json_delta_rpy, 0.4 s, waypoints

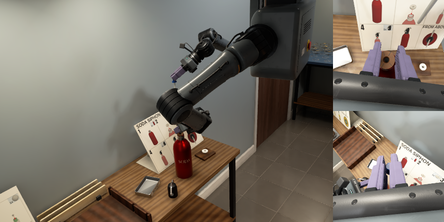R 481 91 1305, 59 56 -58, 69 -73 0, 11. L 424 174 1060, 74 -28 -62, -35 -94 0, 28. Base. Camera -288 1211 1768, 54 -72 -43, -82 -56 -11

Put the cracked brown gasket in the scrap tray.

{"right": {"position": {"x": -0.2, "y": 0.2, "z": 0.3}, "grip": 0.00}, "left": {"position": {"x": 5.7, "y": 26.2, "z": 17.3}, "rotation": {"roll": 0.0, "pitch": 0.8, "yaw": 2.8}}, "base": {"forward": 0.0, "left": -0.1, "turn_left": 0.0}}
